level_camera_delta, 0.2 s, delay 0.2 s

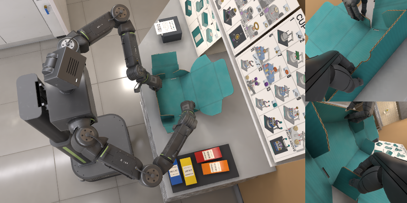R 169 1466 500, 37 92 15, -28 -4 96, 0, tips 14 35 103, 17 44 105, 4 43 105, -10 42 102, -23 41 92. L 0 1487 624, 0 100 -1, -100 0 3, 0, tips 13 -33 104, 18 -44 106, 4 -42 105, -10 -38 102, -23 -39 92. Base. Camera 1534, -1 94 35, 100 1 0

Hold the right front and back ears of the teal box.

R498499500500500500501t504532480i499480489m500489493r502492496l500500500 L497499499t501468481i497527484m500502499r501506497l500500500 B524497503
